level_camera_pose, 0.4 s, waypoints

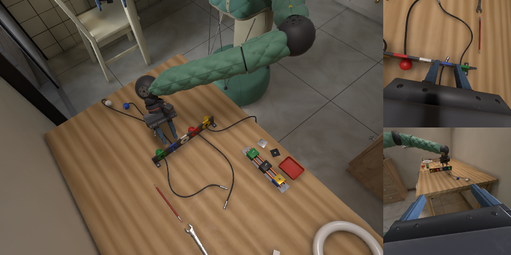R -458 694 1118, 35 15 -92, -91 -18 -38, 110. L -165 816 434, 26 79 -56, -83 -12 -55, 36. Camera 1642, -9 86 50, 100 10 0
R385674529535515408409482462110 L459704358526579444417488445036

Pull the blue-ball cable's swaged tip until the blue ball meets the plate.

R386674529 L463702356482592464419466453036
